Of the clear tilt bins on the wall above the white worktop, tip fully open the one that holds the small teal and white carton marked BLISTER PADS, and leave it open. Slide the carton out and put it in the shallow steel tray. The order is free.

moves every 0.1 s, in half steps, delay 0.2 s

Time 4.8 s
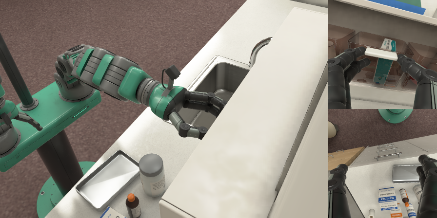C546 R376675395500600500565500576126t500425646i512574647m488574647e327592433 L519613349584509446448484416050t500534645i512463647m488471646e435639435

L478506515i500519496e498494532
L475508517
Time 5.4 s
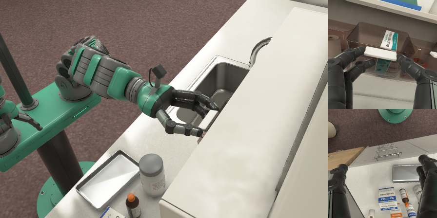C546 R376675396500600500565500576126t500425646i512574647m488574647e327592433 L512616354584508447448484416045t500533645i512462647m488480644e435640443

L480518514e502522517
L484516512
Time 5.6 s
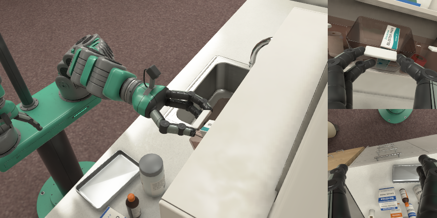C546 R376675395500600500565500576126t500425646i512574647m488574647e327592433 L509618356584508447448484416045t500533645i512462647m488480644e435643445

L489512510t500486497i500517497
L494508505t500494499i500507499
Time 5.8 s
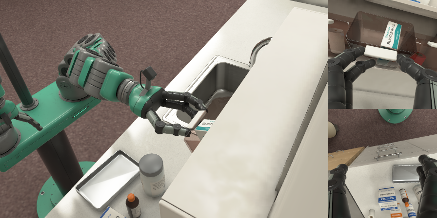C546 R376675396500600500565500576126t500425646i512574647m488574647e327592433 L506620357584508447448485416045t500533645i512462647m488480644e435646447

Lt500500499i500499500
L496504502t500501500m500499500
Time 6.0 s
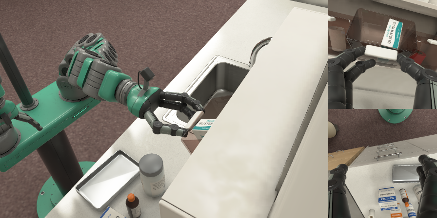C546 R376675396500600500565500576126t500425646i512574647m488574647e327592433 L506621358584508447448484416045t500534646i512463647m488480644e435648448

Lt500501500i500498500m500497500
Lt500502500i500498500m500496500
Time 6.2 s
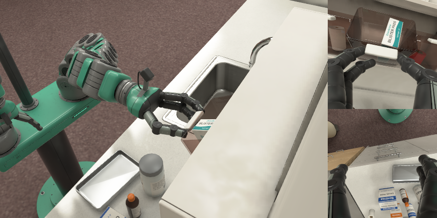C546 R376675396500600500565500576126t500425646i512574647m488574647e327592433 L505621358584509447448484416047t500535645i512462647m488480644e435648448

L500500500t500504500i500495500m500494501
Lt500510500i500490500m500482502
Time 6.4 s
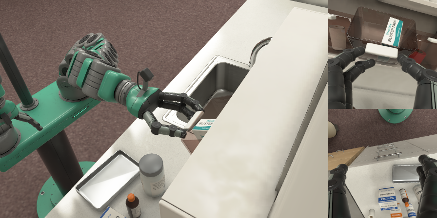C546 R376675396500600500565500576126t500425646i512574647m488574647e327592433 L505621358584509447448484416049t500536646i512461647m488479644e435649448

L494498505t500504500i500496500m500486502
L477494516t500506500i500494500m500484502
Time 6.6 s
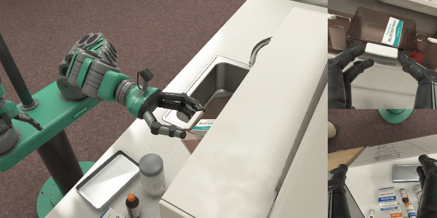C546 R376675396500600500565500576126t500425646i512574647m488574647e327592433 L505621358584509447448484416054t500538645i512458647m488476644e435649448

L468482520505502497500i500498500m500490501
L475462517515506490500i500500499
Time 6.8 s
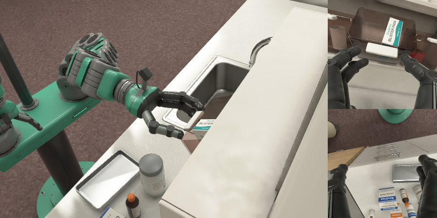C546 R376675396500600500565500576126t500425646i512574647m488574647e327592433 L504621359584509447448484416066t500542646i512454647m488465646e435649449

L487450506523510484500t500494500i500505500m500505500
L504452494527514482500t500488500i500511500m500511500
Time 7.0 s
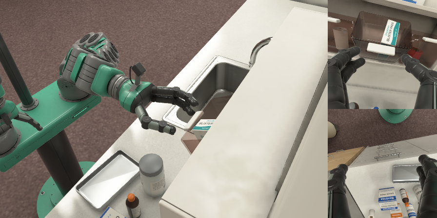C546 R376675396500600500565500576126t500425646i512574647m488574647e327592433 L500618361583509446447488416072t500544646i512452647m488458647e434649450

L515464484527514482500t500488500i500512500
L524480475525512483500t500495500i500512500m500505500
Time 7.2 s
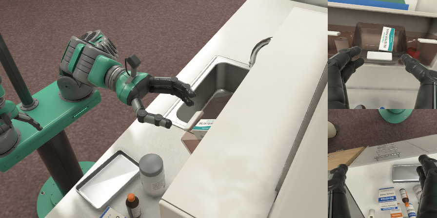C546 R376675396500600500565500576126t500425646i512574647m488574647e327592433 L500613361582509443443500418068t500542646i512455647m488460647e434645452

L520492477519510489500t500497500i500505500m500503500
Li500505500
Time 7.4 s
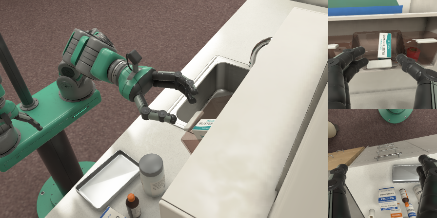C546 R376675396500600500565500576126t500425646i512574647m488574647e328592433 L502609359579510440439512421053t500534646i512463647m488467647e434639453

L503502496502502499500t500495499i500502499m500504499
Lt500499500i500502500m500501500
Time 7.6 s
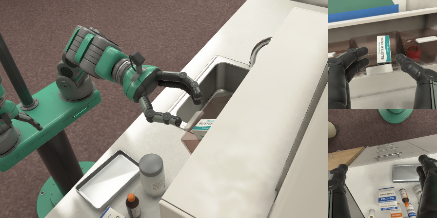C546 R376675396500600500565500576126t500425646i512574647m488574647e327592433 L504609357578511438437518424050t500534646i512466647m488468647e434634452

Li500501500
L507500497501500497500
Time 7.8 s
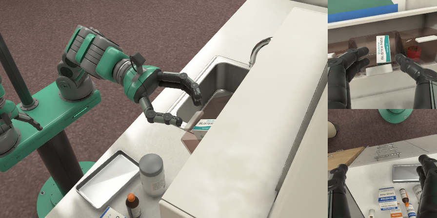C546 R376675396500600500565500576126t500425646i512574647m488574647e327592433 L504609357578511438437519425046t500531645i512468646m488469647e434634452

L518502487505504496500
L527502478505506496500
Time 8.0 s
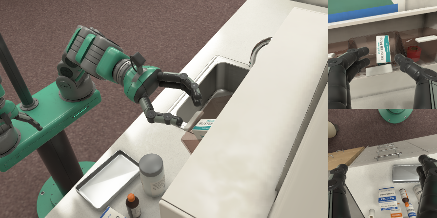C546 R376675396500600500565500576126t500425646i512574647m488574647e327592433 L504609357578510438437519425046t500532646i512468647m488469647e434634452

L533504471504506494500
L533504471
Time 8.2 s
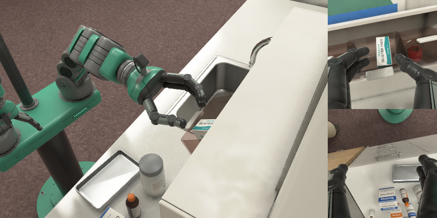C546 R376675396500600500565500576126t500425646i512574647m488574647e327592433 L506609355577510437436522426046t500532646i512469647m488469647e434633452

L529506473
L521504479
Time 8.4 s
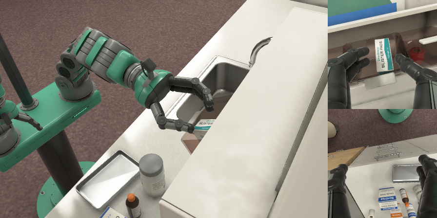C546 R376675396500600500565500576126t500425646i512574647m488574647e327592433 L510609352576510435435524428046t500532646i512469647m488469647e436632449

L515502486
L511502490t500495500i500505500m500506500
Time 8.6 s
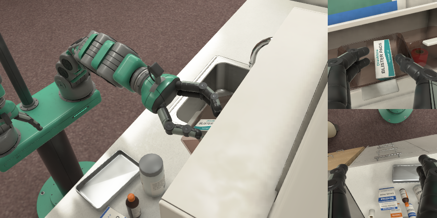C546 R376675396500600500565500576126t500425646i512574647m488574647e327592433 L513610349575510435435524428046t500532646i512469647m488469647e438634445

L506500495t500489500i500511500m500511500
L503500496t500488500i500512500m500513500
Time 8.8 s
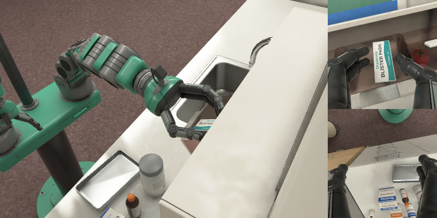C546 R376675396500600500565500576126t500425646i512574647m488574647e327592433 L515610348575510435435524428046t500532646i512469647m488469647e438635443

Lt500489500i500512500m500511500
L502500499t500496498i500501499m500503498
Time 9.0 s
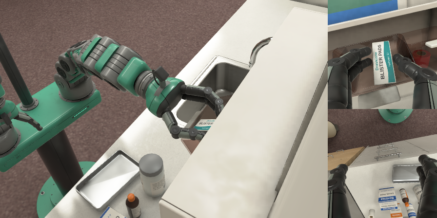C546 R376675396500600500565500576126t500425646i512574647m488574647e327592433 L515610347576509435435524428034t500526646i512475647m488475647e438636441

L502500499t500490496i500504498m500508497
Lt500484493i500508496m500512495
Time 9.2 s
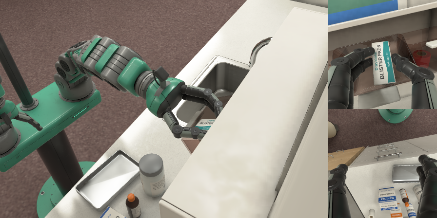C546 R376675396500600500565500576126t500425646i512574647m488574647e327592433 L515610347576509435435524428029t500524647i512478647m488477648e438636441

Li500510497m500513496
Lt500484494i500512496m500515495
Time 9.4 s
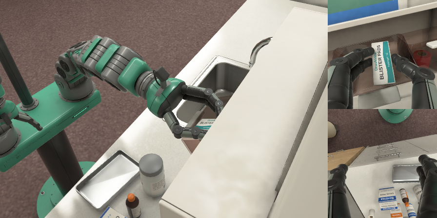C546 R376675396500600500565500576126t500425646i512574647m488574647e327592433 L516610347576509435435524428029t500523645i512478646m488477647e439637441

hold
Le490486503
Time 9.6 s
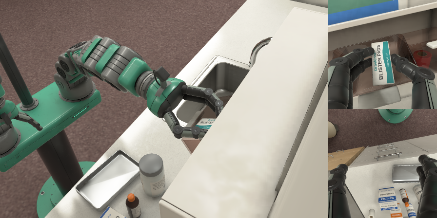C546 R376675396500600500565500576126t500425646i512574647m488574647e327592433 L516610347576509435435524428028t500522645i512478646m488477647e439637441

L500500500e486476507
Le481470507
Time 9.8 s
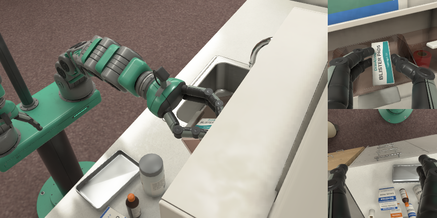C546 R376675396500600500565500576126t500425646i512574647m488574647e327592433 L516610347576509435435524427028t500522645i512478646m488477647e439637441

Le485476505
L500502500e486480503
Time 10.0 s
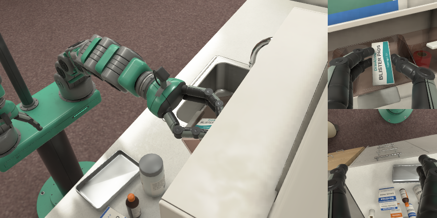C546 R376675396500600500565500576126t500425646i512574647m488574647e327592433 L515610347576509435435524427028t500522645i512478646m488477647e437635441

L493490503501498502500e485484501
L483478511498496501500e484488499
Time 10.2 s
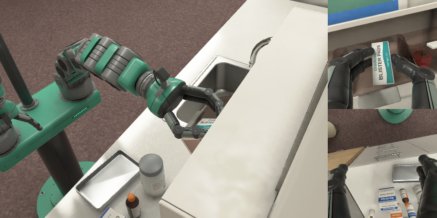C546 R376675396500600500565500576126t500425646i512574647m488574647e327592433 L516610347576509435435524428028t500522645i512478646m488477647e436633442

L477464516496494502500e481486502
L474456519496494500500
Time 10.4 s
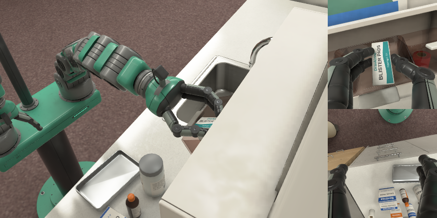C546 R376675396500600500565500576126t500425646i512574647m488574647e327592433 L515609347576509436436524427028t500522645i512478646m488477647e434631442

R500500500 L465448519
L465446524497498499500
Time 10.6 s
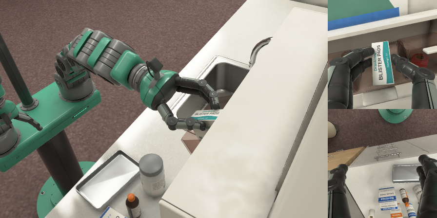C546 R376675395500600500565500576126t500425646i512574647m488574647e327592433 L512605349578508437437522425028t500522645i512478646m488477647e432629442

L462444523498500496500
L459442526498500496500
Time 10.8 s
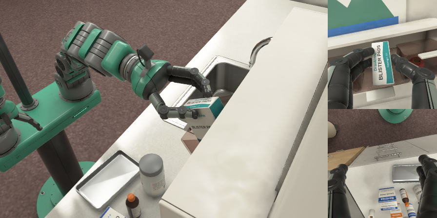C546 R376675395500600500565500576126t500425646i512574647m488574647e327592433 L508598352578507438438522424027t500522645i512478646m488477647e429626443

L452444530498500496500
L446448535
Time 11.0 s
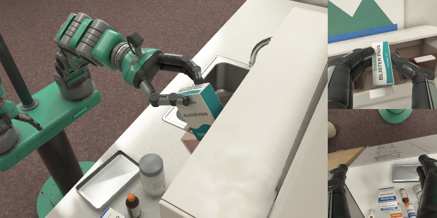C546 R376675396500600500565500576126t500425646i512574647m488574647e327592433 L504592354578505438439522424027t500522645i512478646m488477647e426623445

L444466536
L444486536
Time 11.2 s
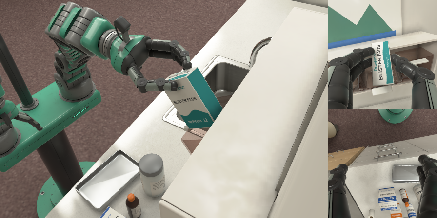C546 R376675396500600500565500576126t500425646i512574647m488574647e327592433 L499586358578504438439522424027t500522645i512478646m488477647e422618449

L447502532
L443514534503500505500
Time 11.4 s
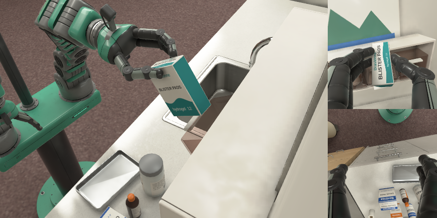C546 R376675395500600500565500576126t500425646i512574647m488574647e327592433 L493583362578503438439522424027t500522645i512478646m488477647e415612454

L440536540507502510500
L438562541511504514500
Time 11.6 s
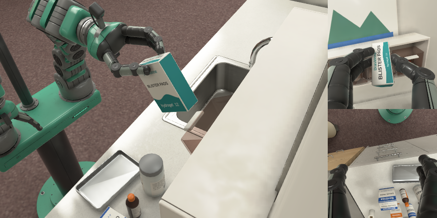C546 R376675395500600500565500576126t500425646i512574647m488574647e327592433 L487584365578503438439522424027t500522645i512478646m488477647e407607459

L445578538513504518500
L450584533514504520500
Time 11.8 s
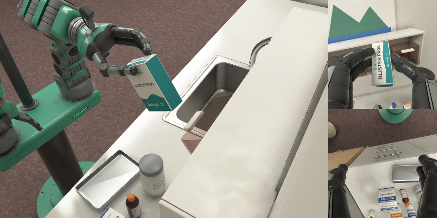C546 R376675395500600500565500576126t500425646i512574647m488574647e327592433 L481587369578506437438522425027t500522645i512478646m488477647e398603465

L453588532516504519500
L454588529516504519500
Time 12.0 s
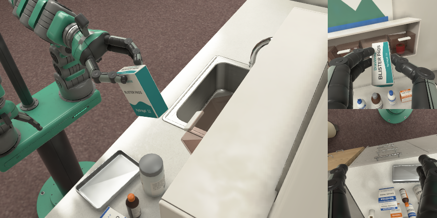C546 R376675395500600500565500576126t500425646i512574647m488574647e327592433 L474599374576515436435521427027t500522645i512478646m488477647e391601471

L454586529517504521500
L455586531517504521500
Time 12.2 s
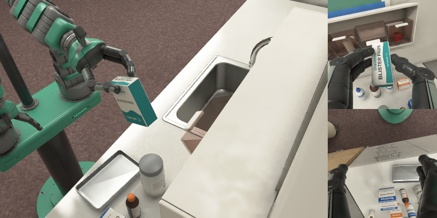C546 R376675395500600500565500576126t500425646i512574647m488574647e327592433 L469609378573523436432520429027t500522645i512478646m488477647e385600475

L456588528516506519500
L456590528516506519500
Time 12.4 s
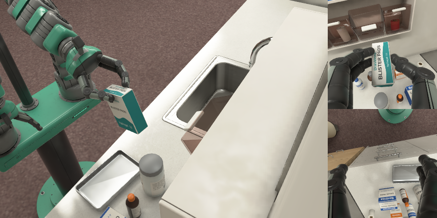C546 R376675396500600500565500576126t500425646i512574647m488574647e327592433 L464618381570531436430519432027t500522645i512478646m488477647e382600479

L455588531514504520500
L457588530514504520500
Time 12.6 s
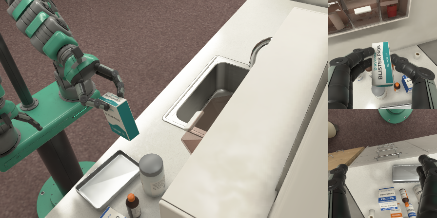C546 R376675395500600500565500576126t500425646i512574647m488574647e327592433 L459628384567539436427518434027t500522645i512478646m488477647e380599482

L459592526515504517500
L465596524514504515500
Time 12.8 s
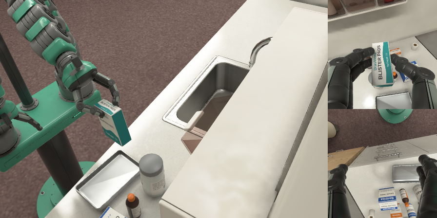C546 R376675396500600500565500576126t500425646i512574647m488574647e327592433 L454638388563546437425516436027t500522645i512478646m488477647e378600485

L468594522511504514500
L472598520511504514500
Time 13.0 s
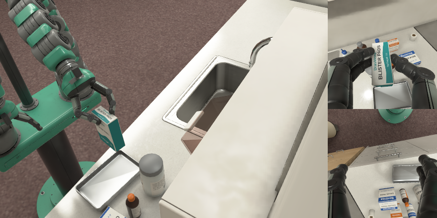C546 R376675395500600500565500576126t500425646i512574647m488574647e327592433 L449649391559552439423515438027t500522645i512478646m488477647e377600487

L475598517508502512500e507518497
L480602514507502510500
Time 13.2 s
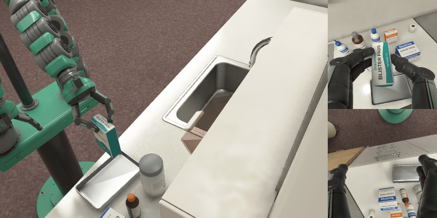C546 R376675396500600500565500576126t500425646i512574647m488574647e327592433 L446660393556557440421513440027t500522645i512478646m488477647e376602488

L483602511506502508500
L489602510
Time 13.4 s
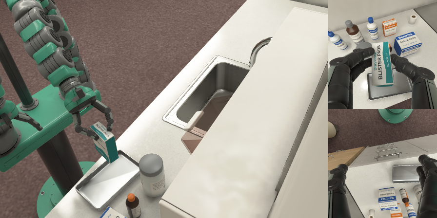C546 R376675396500600500565500576126t500425646i512574647m488574647e327592433 L443671395553561441420512441027t500522645i512478646m488477647e377604488

L493594503504502503500
L497584504
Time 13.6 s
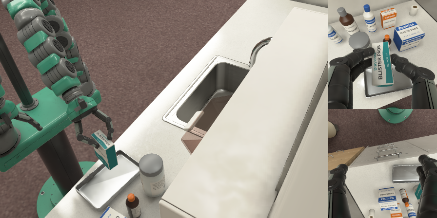C546 R376675396500600500565500576126t500425646i512574647m488574647e327592433 L442682396552563442420511441027t500522645i512478646m488477647e376608485

L499566503
L498542501
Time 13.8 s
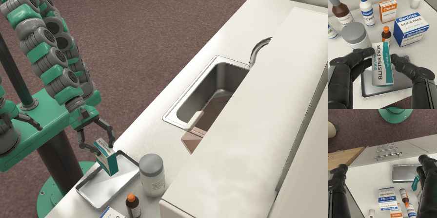C546 R376675396500600500565500576126t500425646i512574647m488574647e327592433 L441692397551564442420511442027t500522645i512478646m488477647e375612481

L500520500t500486495m500516494
L501506502501500502500
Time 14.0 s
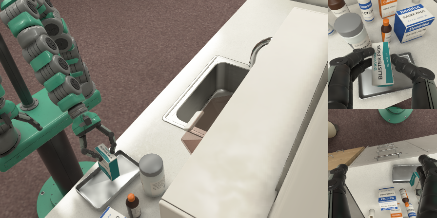C546 R376675396500600500565500576126t500425646i512574647m488574647e327592433 L441699397551564442419511442027t500522645i512478646m488477647e374616478

hold
hold
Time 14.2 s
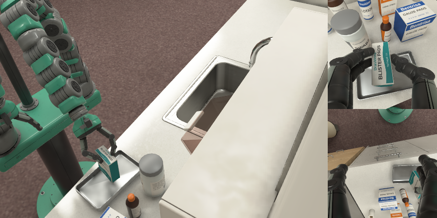C546 R376675396500600500565500576126t500425646i512574647m488574647e327592433 L441700397550564442419511442027t500522645i512478646m488477647e374618477

L495516498497500495500
L490532498497498488500
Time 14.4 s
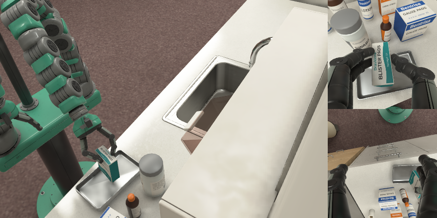C546 R376675396500600500565500576126t500425646i512574647m488574647e327592433 L441700397550564442419511442027t500522645i512478646m488477647e375617477

L492534497497498490500
L494528496497500495500
